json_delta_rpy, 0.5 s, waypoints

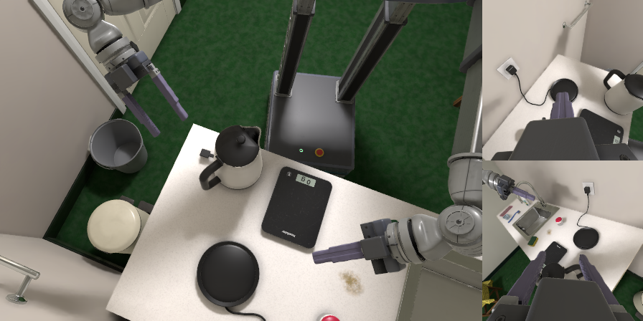R 564 -487 409, 55 59 -59, 40 -80 -44, 62. L 789 -163 387, 23 -69 -68, -95 -31 0, 0. Camera 815 -311 1018, -29 -3 -96, -12 99 0

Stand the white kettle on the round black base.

{"right": {"position": {"x": 0.7, "y": 0.4, "z": -126.7}, "rotation": {"roll": -0.8, "pitch": 0.8, "yaw": 0.0}}, "left": {"position": {"x": -0.3, "y": -0.7, "z": -125.7}, "rotation": {"roll": 0.9, "pitch": -0.1, "yaw": -0.5}}}
